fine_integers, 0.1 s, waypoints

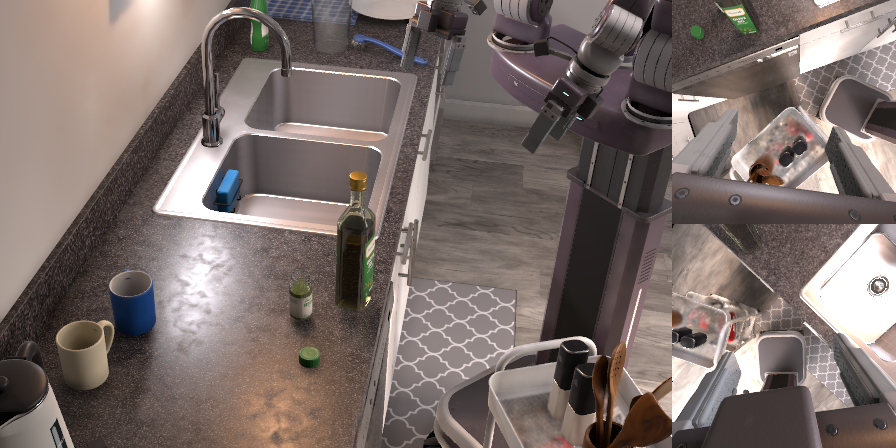R 381 -112 384, 27 6 -96, 14 -99 -3, 94. L 371 193 380, 25 -28 -93, -94 -28 -17, 87. Camera 1500 1155 1189, -48 -67 -57, -82 57 2
38087,-11213,38436,-30592,-2103,-4282,9400,37075,19327,38007,23935,-18338,5794,8702

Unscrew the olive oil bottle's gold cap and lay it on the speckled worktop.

39774,-10457,37699,-30163,-2572,-5703,9400,37800,18771,38054,21859,-21466,5919,8702
